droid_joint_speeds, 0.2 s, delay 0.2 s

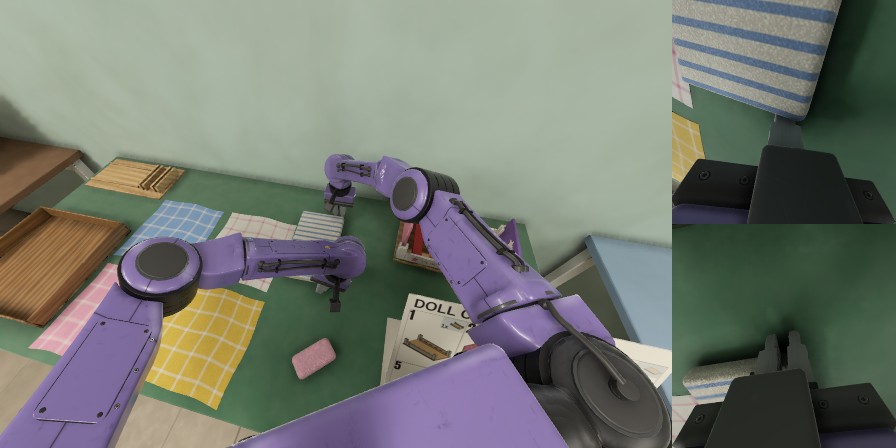R joints 92 5 25 38 -11 -68 61, 658 -211 17, 1 0 -100, -50 -87 -1, 13. L joints 87 -12 62 78 -68 -96 91, 415 -73 15, 17 30 -94, -48 -81 -34, 0. Torso joints 758. Base. Head -18 52. Camera 122 -24 687, 59 -19 -79, -31 -95 0

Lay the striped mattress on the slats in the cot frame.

[0.02, 0.00, -0.01, 0.04, -0.01, 0.02, 0.01, 0.86, 0.00, 0.00, 0.00, 0.00, 0.00, 0.00, 0.00, 1.00, 0.000, 0.000, 0.000, 0.00, 0.00, 0.00]
